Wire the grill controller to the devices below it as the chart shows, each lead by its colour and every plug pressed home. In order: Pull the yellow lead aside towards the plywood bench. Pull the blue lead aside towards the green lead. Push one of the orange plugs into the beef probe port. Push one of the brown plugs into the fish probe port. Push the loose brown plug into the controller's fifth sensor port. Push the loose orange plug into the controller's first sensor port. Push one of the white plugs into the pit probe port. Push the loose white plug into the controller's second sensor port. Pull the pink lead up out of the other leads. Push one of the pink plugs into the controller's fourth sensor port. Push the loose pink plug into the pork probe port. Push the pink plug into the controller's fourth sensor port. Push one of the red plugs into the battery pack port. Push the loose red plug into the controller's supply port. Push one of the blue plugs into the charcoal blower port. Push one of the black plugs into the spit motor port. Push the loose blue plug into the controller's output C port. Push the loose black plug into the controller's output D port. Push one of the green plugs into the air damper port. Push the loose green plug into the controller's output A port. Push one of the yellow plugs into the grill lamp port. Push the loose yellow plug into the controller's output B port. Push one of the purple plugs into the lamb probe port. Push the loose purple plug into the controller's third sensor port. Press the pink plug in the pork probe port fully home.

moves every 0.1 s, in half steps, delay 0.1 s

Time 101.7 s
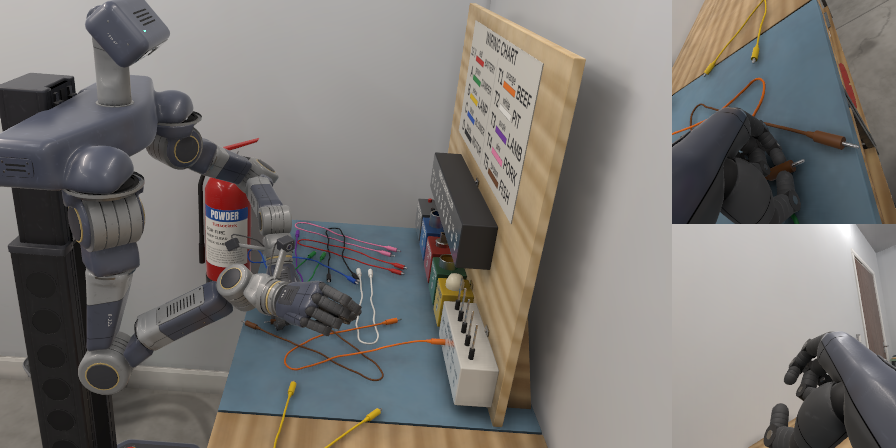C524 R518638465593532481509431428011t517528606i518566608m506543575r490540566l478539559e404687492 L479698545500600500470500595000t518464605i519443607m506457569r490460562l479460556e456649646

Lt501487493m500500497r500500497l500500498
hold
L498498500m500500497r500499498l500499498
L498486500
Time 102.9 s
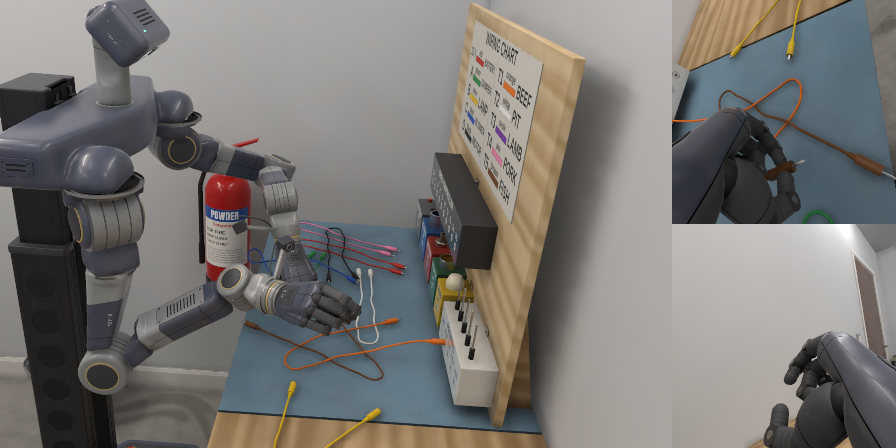C524 R518638465593532480509431428011t517528606i518566608m506543575r490540566l478539559e404687492 L485683544493599512451486586000t519464605i519443607m506455562r490458556l478458551e468642638

L531466491513466509500e540466458
L533468491511466509500e534472459
L533472491509466509500e530472461
L533474491509464509500
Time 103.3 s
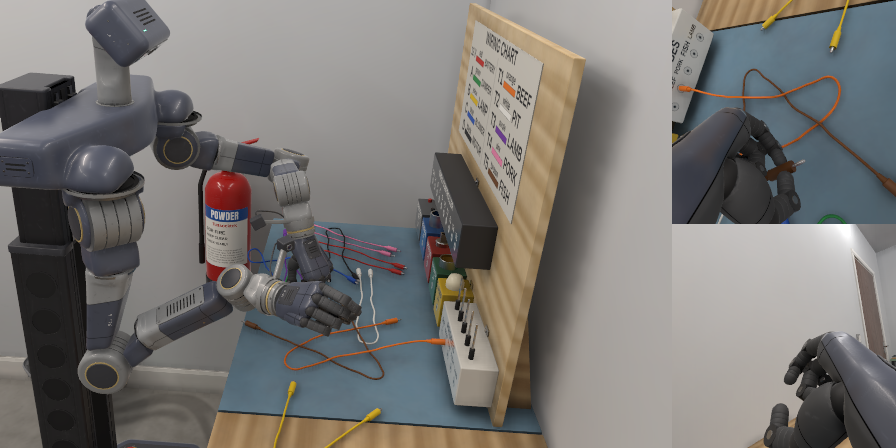C524 R518638465593532480509431428011t518528606i518566608m506543575r490540566l478539559e404686492 L492676542482597518432474569000t519464605i519443607m506455562r490458556l478458551e477634629

L533476491507464509500
L533478491507464509500
L531478493505464509500
L531480493505464509500
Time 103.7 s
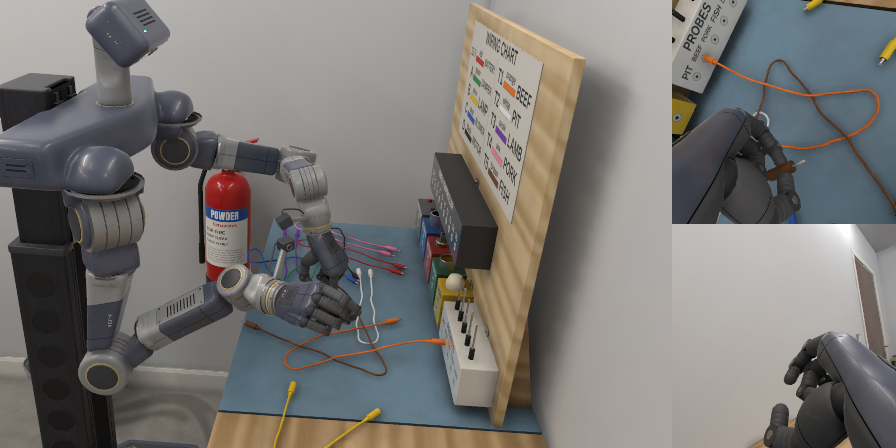C524 R518638465593532481509431428011t517528606i518566608m506543575r490540566l478539559e404687492 L499670540470594517418465546000t519464605i519443607m506455562r490458556l478458551e482629621

L531482493503464508500
L529482493503464506500
L529484493503464506500e511478473
L527486494501464506500
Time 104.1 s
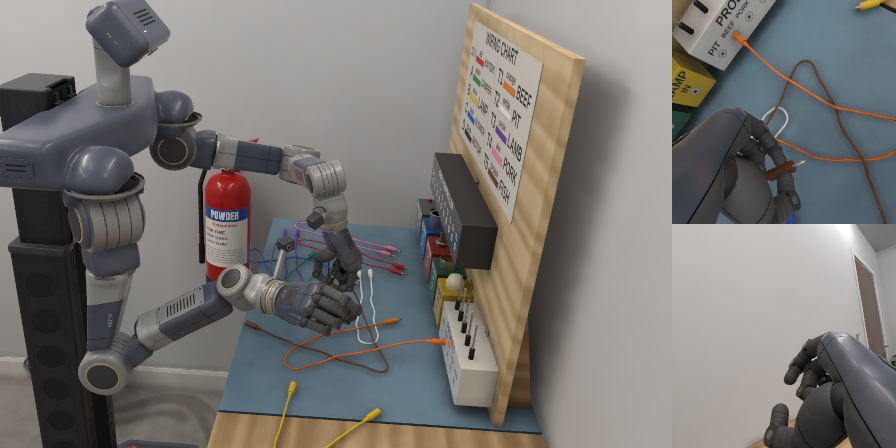C524 R518638465593532481509431428011t518528606i518566608m506543575r490540566l478539559e404687492 L506666538460591510411459521000t519464605i519443607m506455562r490458556l478458551e485626614

L527486494499464506500t500487493i503515489r500499499
L525486494499464506500
L525486494499462506500
L523488494499462506500
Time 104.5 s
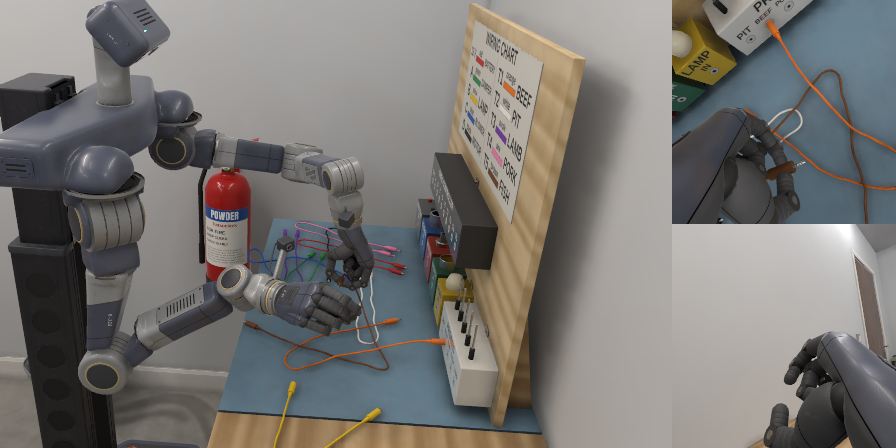C524 R518638465593532481509431428011t517528606i518566608m506543575r490540566l478539559e404687492 L513663535454589496412453492000t518464605i519443607m506455562r490457556l478458551e486623608

L521488494499464506500
L520490496499464506500
L520490496499462506500e501490486
L518490496498462504500e503486486
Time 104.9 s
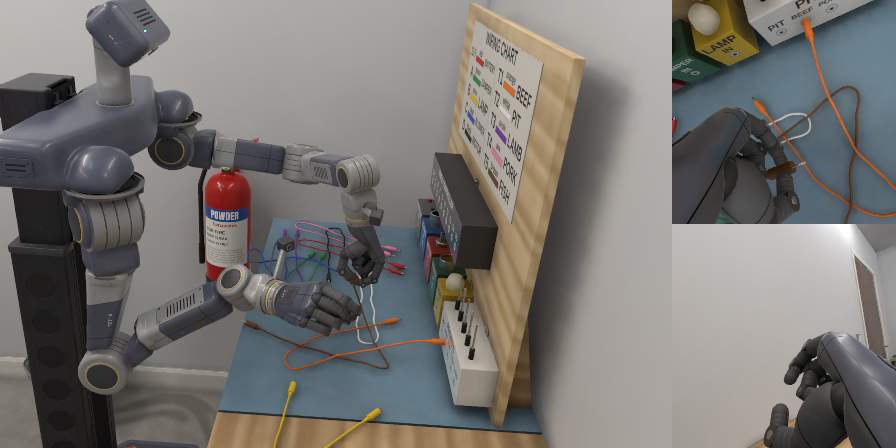C524 R518638465593532481509431428011t517528606i518566608m506543575r490540566l478539559e404687492 L517661534452586483419449471000t518464605i519443607m506455562r490457556l478458551e487622605

L516490496498464504500e501494488
L514492495498464504500e501500484
L514492495498462504500e501498486
L513492495498462504500
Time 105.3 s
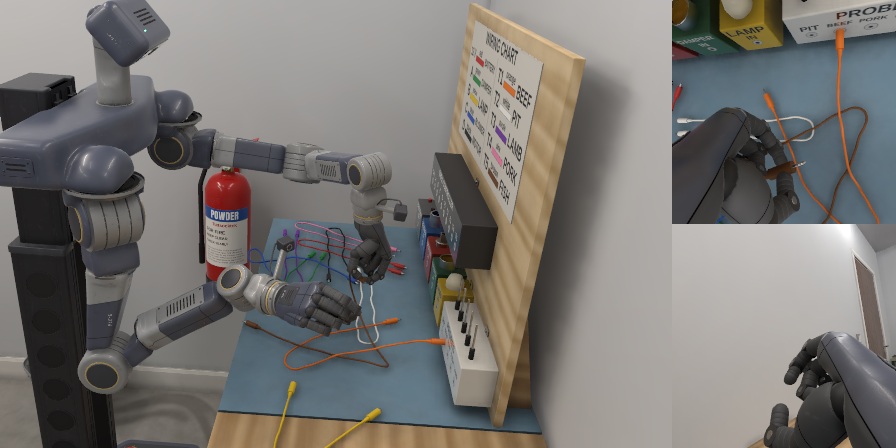C524 R518638465593532481509431428011t517528606i518566608m506543575r490540566l478539559e404687492 L522659532457584467434446448000t518464605i519443607m506455562r490457556l478458551e488620601

L511492495498462502500
L511494495498464502500
L509496495496464502500
L507496495496462502500
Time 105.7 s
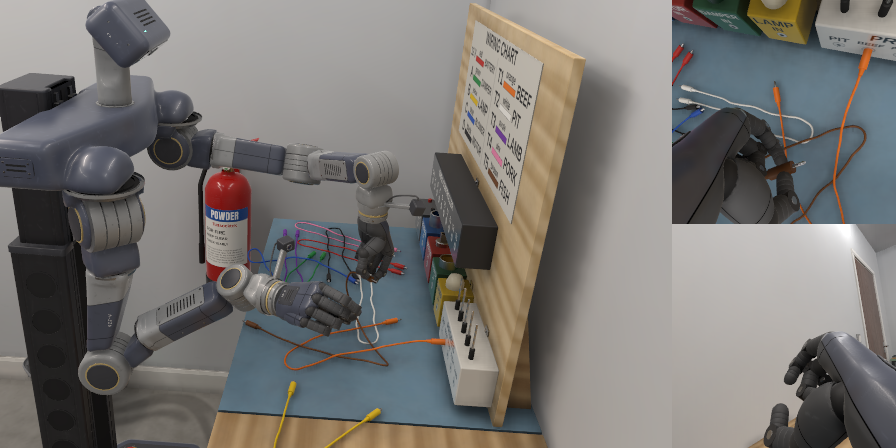C524 R518638465593532481509431428011t517528606i518566608m506543575r490540566l478539559e404687492 L525658530465583456450444434000t518464605i519443607m506455562r490457556l478458551e488620599

L507494495498462502500t501487494
L506494497498462502500
R498500504 L504494496496462502500e500498498
R496504524500496500500 L503496494496464500500
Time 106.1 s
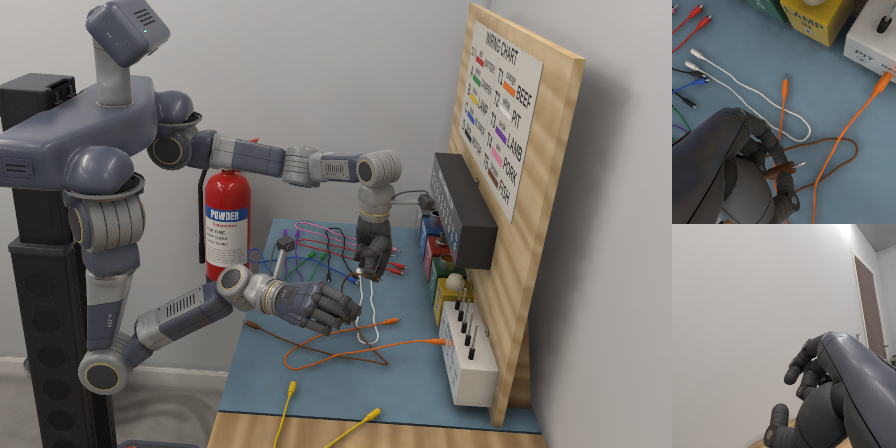C524 R518638465593532481509431428011t517528606i518566608m506543575r490540566l478539559e404687492 L527657528479581445472442424000t518464605i519443607m506455562r490457556l478458551e488621597

R492506547500490502500 L503496494498464500500
R489510573500490502500 L501496494498462502500
R487514593500492502500 L500496496498462500500
R488518607500492502500 L500498496498464500500
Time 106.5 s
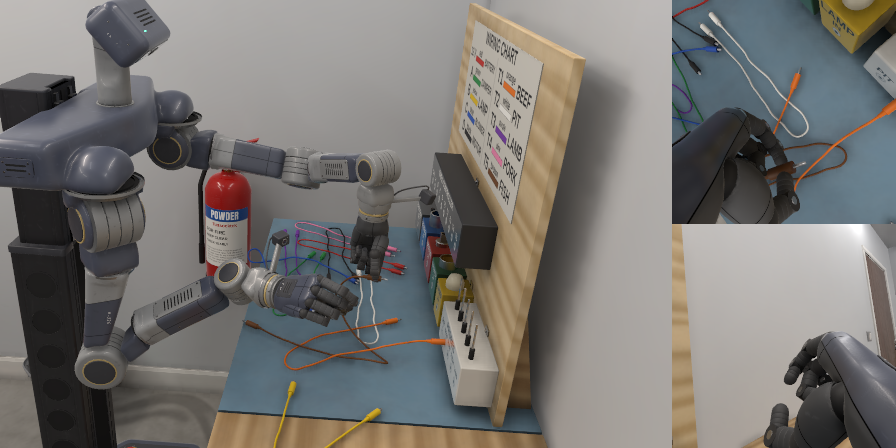C524 R516640478593533486514431429011t517528606i518566608m506543575r490540566l478539559e401686495 L528657527495580440494440420000t518464605i519443607m506455562r490457556l478458551e487622596

R487520613500490502500 L498498496498466500500
R487520617502490502500 L498498496498472500500
R485518615502492502500 L497498494498476500500
R486518603500492504500e592498434 L497498488498484500500e501494492
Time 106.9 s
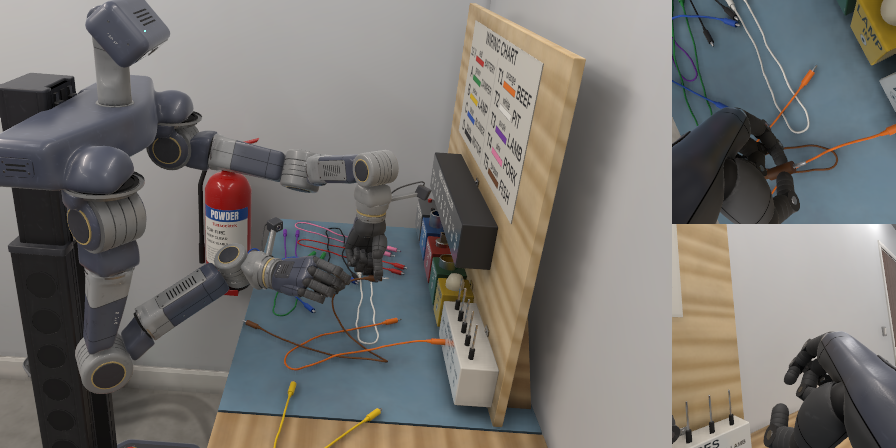C524 R514644503594534492519432430011t518528606i518566608m506543575r490540566l478539559e401686492 L529656526510579440513439422000t518464605i519443607m506455562r490457556l478458551e487623595

R490516589500492504500 L497498486500490500500
R492512568500490504500 L497496492
R493508550500490502500 L496498498
R496504526500494502500
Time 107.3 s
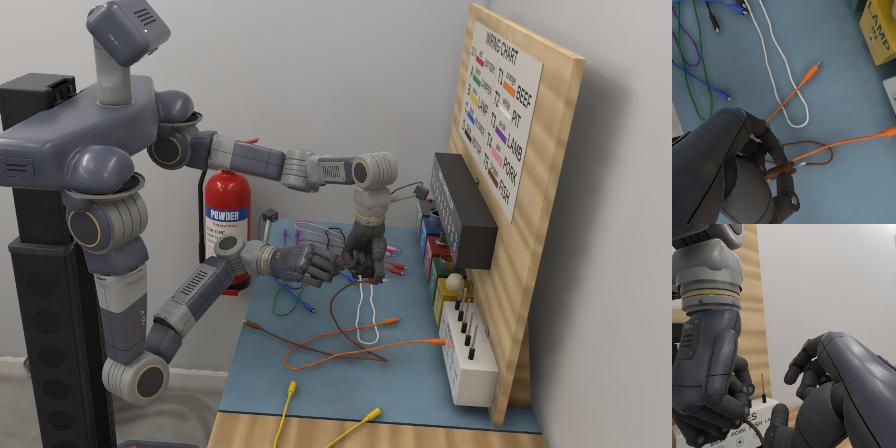C524 R512648522593536499526432431011t518528606i518566608m506543575r490540566l478539559e420685482 L529656523514579440519439423000t518464605i519443607m506455562r490457556l478458551e487622593

R497500508
hold
hold
R504508504496506498500
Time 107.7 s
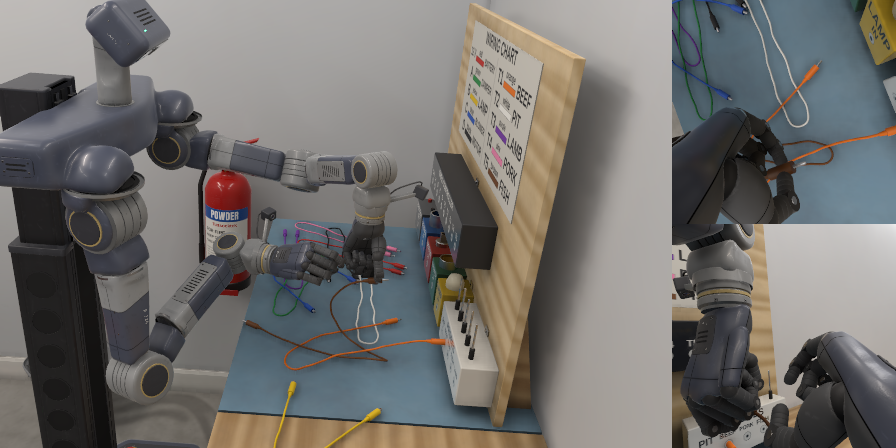C524 R512648523593537500527432432011t518528606i518566608m506543575r490540566l478539559e421685482 L529656523514579440518439423000t518464605i519443607m506455562r490457556l478458551e487622593

R509514509493514493500
R517518510491520489500
R521518510489524487500
R525518508489528487500
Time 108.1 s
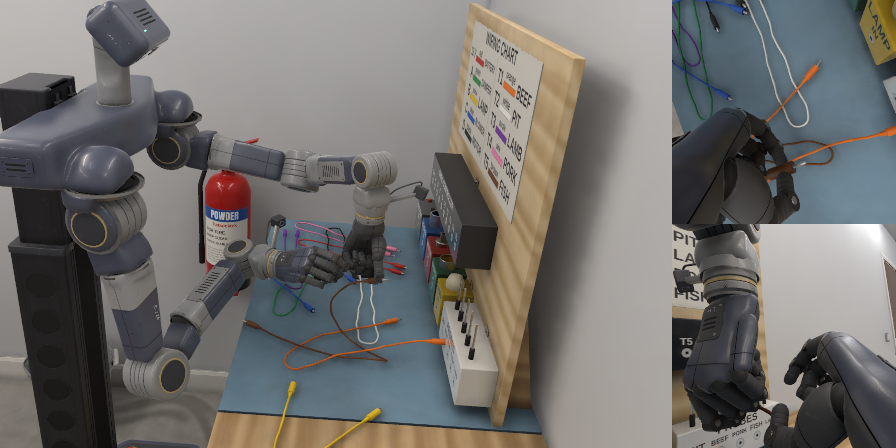C524 R515651524594531487515427433011t517528606i518566608m506543575r490540566l478539559e429683482 L529656523514579440518439423000t518464605i519443607m506455562r490457556l478458551e487622593

R526516506489530487500 Lt502488494i503516488
R528512503491522489500e540486528
R530508499495512493500
R527506494
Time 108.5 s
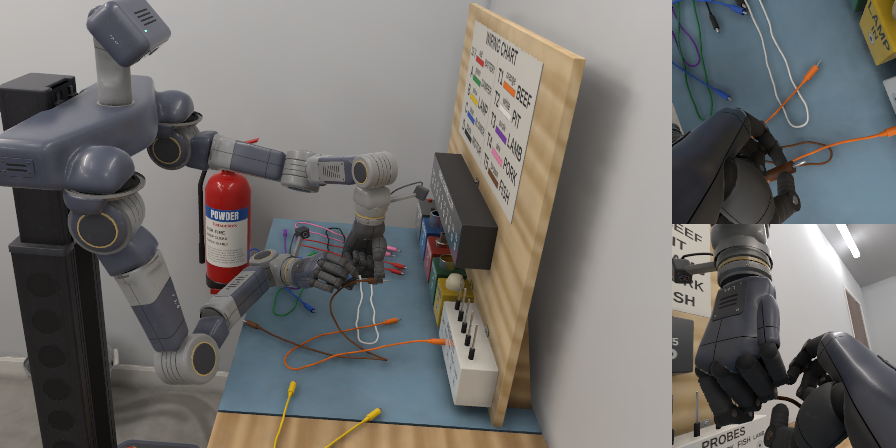C524 R521654524592521468496422438011t518528606i518566608m506543575r490540566l478539559e441679488 L529656523514579440518439423000t519464605i519444607m506455562r490457556l478458551e487622593

R521504494
R513504495
hold
hold
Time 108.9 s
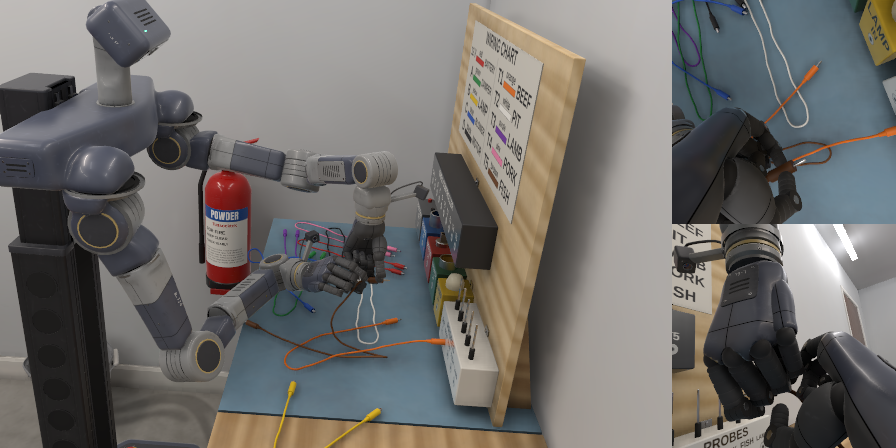C524 R525655523592520467495422438011t518528606i518566608m506543574r490540566l478539559e443679489 L529656523514579440518439423000t519464606i519444607m506455562r490457556l478458551e487622593

Rt500504500i500496500
Rt500505500i500495500
R498498500i500495500
Ri501495500
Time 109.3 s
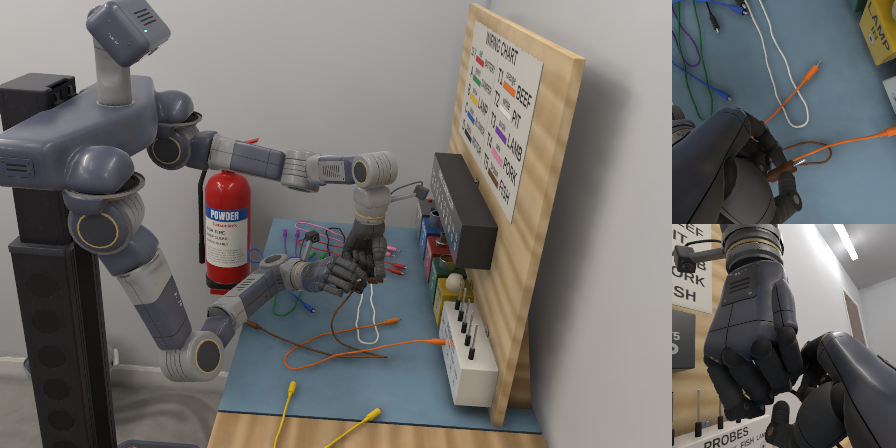C524 R525655523592520467495422438006t518532606i518562608m506543574r490540566l478539559e443679489 L529656523514579440518439423000t520464606i519444606m506455562r490457556l478458551e487622593

Rt500501500i501495500
Rt500501500i501495500
Rt500503500i500500499
Rt500503500
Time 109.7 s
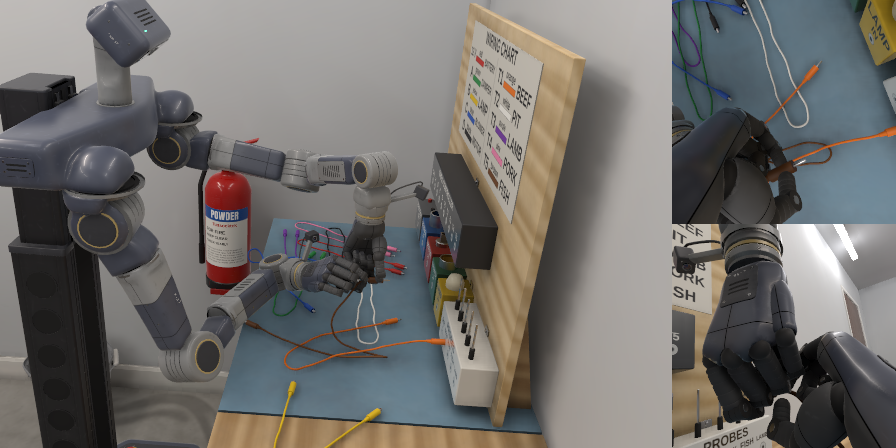C524 R525655523592520467495422438001t518534606i519558608m506543574r490540566l478539559e443679488 L529656524514579440518439423000t519465606i519444606m506455562r490457556l478458551e487622593

Rt500503500
Rt500503500
Rt500503500
Lt499487494i503515489
Rt500503500
Rt500503500
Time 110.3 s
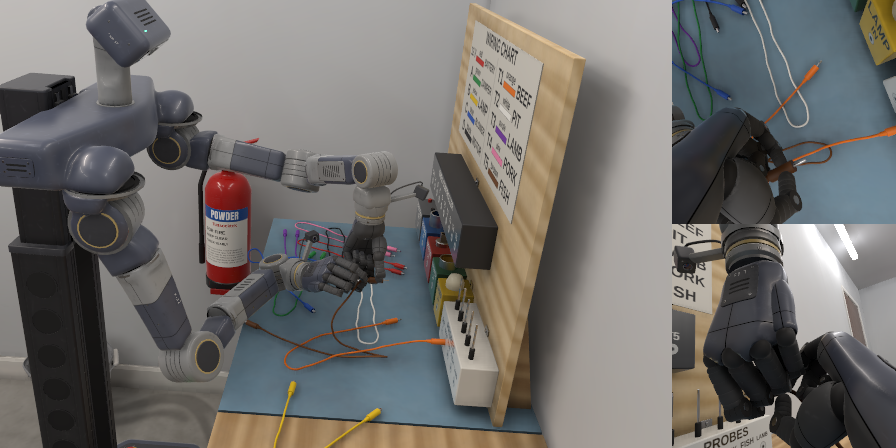C524 R525655523592520467495422438000t518539606i518560608m506543574r490540566l478539559e443679488 L529656523514579440518439423000t519465606i519444606m506455562r490457556l478458551e487622593

Rt500503500
Rt500499499
Rt501505496i501494497m500500499r500500499l501500499
Rt502512492i502487494m500500497r500500497l501500497
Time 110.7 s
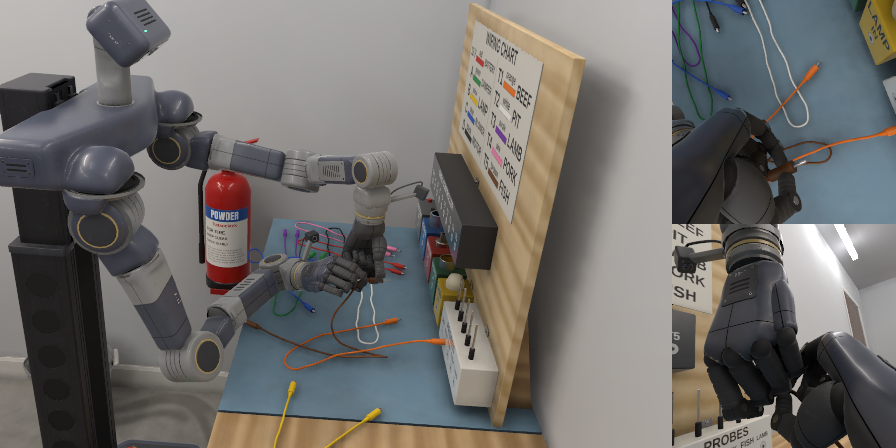C524 R525655523592520467495422438000t517541607i518560607m506543574r490540566l478539559e443679489 L529656523514579440518439423000t519465606i520444606m506455562r490457556l478458551e487622593

Rt502514491i502486492m500500497 Lt500490495i502511492
Rt502514491i503487493m500500497r500500497l501500497 Lt500496499i500504498
Rt502516490i502485491m500500497r500500497 Lt500501500i501500500
Rt503517489i502484490m500500497r500500497l500501498 Lt500502500i501498500
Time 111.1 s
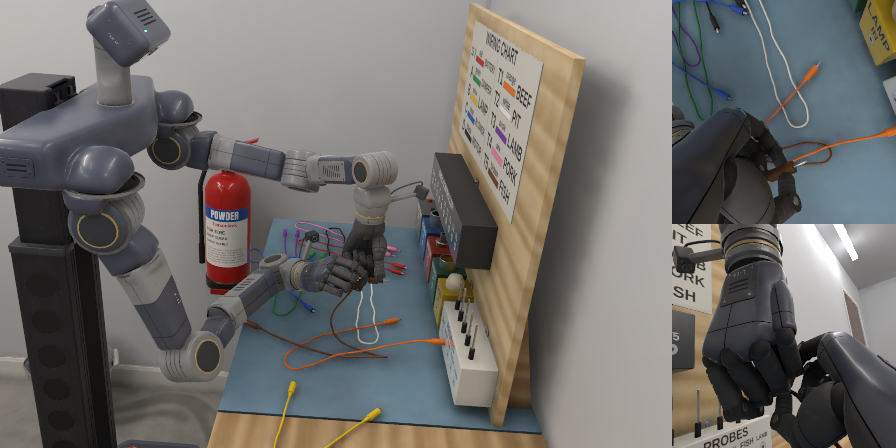C524 R525655523592520467495422438000t518541606i520558607m506543570r490540563l479539556e443679488 L529656523514579440519439423001t519465606i519444607m506455562r490457556l478458551e487622593

Rt503515491i503487492m500500497r500500497l500500498 Lt500503501i500497500
Ri503486492m500500497r500500497l500500498 Lt500504501i500496500
Rm500500497l500501498 Lt499505501i499494500m500501505r500502504l501502502
Rt503515490i503486491m500500497r500501498 Lt499502499i499495501m500502507r500501504l501503503
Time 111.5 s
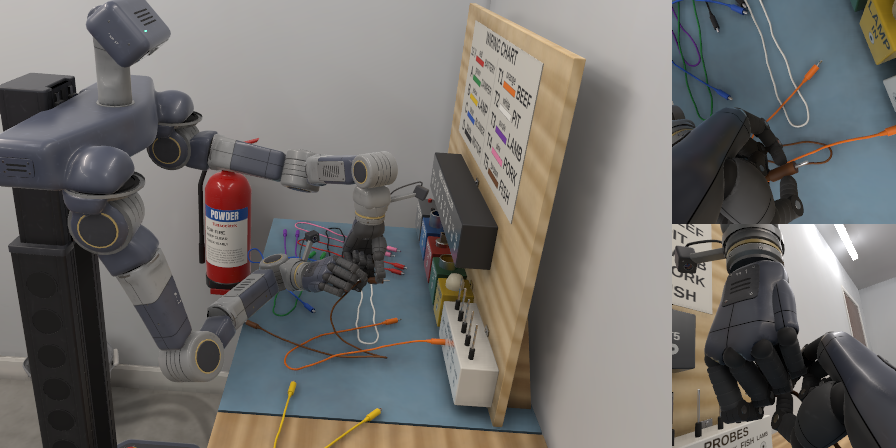C524 R525655523592520467495422438000t517542606i518557607m506544567r490540559l479540553e443679489 L529656523514579440518439423006t519469607i519441607m506455562r490457556l478458551e487622593

Lm500501508r500502507l500502505
Rt503516489i503485490m500501498l500501499 Li499499501m500500506
Rt503517489r499501499 L498496502m500500504r500500504l500500503
Ri503484490m500501499l500501499 L497484514m500500503r500500502
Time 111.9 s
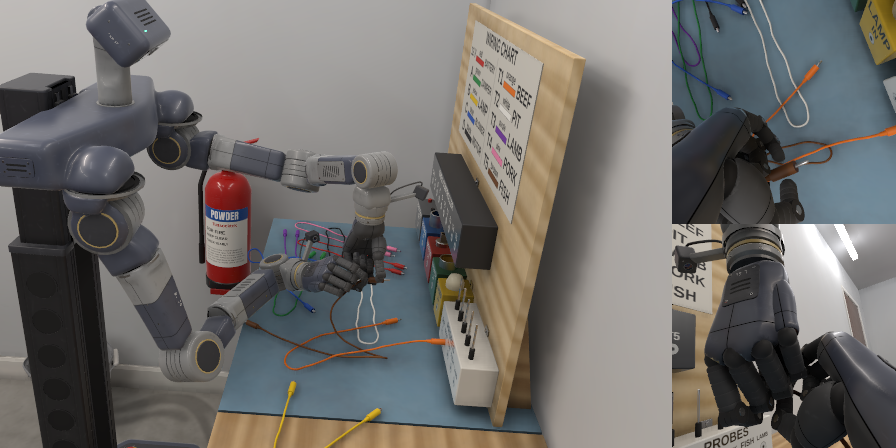C524 R525655523592520467495422438000t518542606i519557608m506544563r490541557l478541552e443679489 L529656523514579440518439423010t518471607i518436608m506456572r490460563l478461556e487622593

R498500500t503517488i503484489r500501499 L493468528r500500502l501500502
R501508492504502500500t503518488i503483489r500502499 L492456543
R502518478510502501500 L491452555r500500501l500500502e502474546
R505528464518502502500 L492456564l500500501e498462564
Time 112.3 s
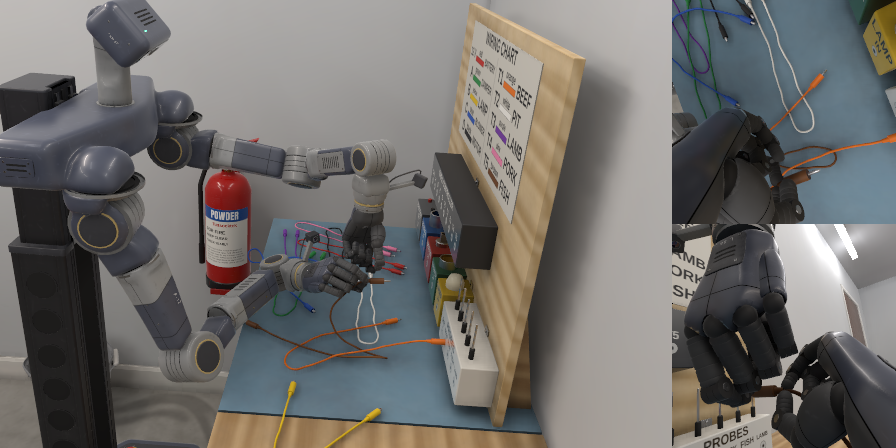C524 R526656522592521467495422437000t517542606i518557608m506545563r490542556l478542551e443679489 L528650529514579440518439423010t518471607i518436608m506457574r490459565l479461558e488621597

R510536455524504502500 L496462566e494456570
R515546447530506503500 L499472558e492462560
R519550444534506503500 L498482546e492470543
R523546448536506503500 L498492524500500500500e496484522
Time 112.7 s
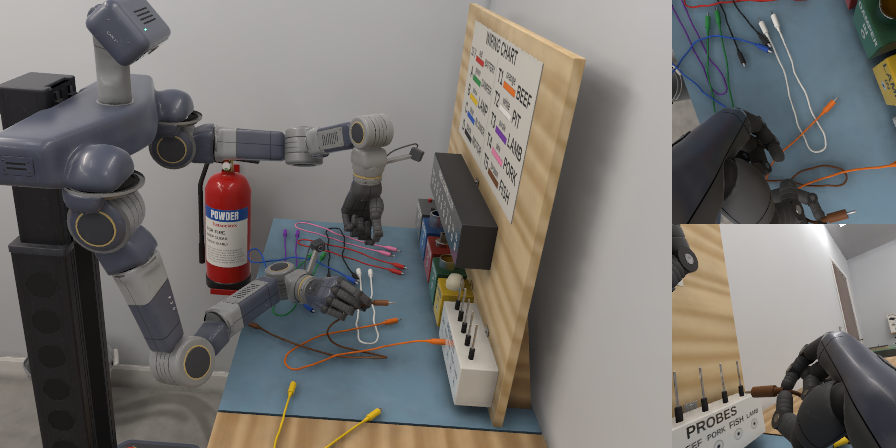C524 R528664513591528469494434425000t517542606i518558608m506545563r490543556l478542551e439680487 L528642543514579440518438423010t518471607i518436608m506457574r490459566l479461559e487612611

R522542454536506503500 L499496506
R524538462536506503500 L498500500
R527536466536506503500
R535534471530506503500
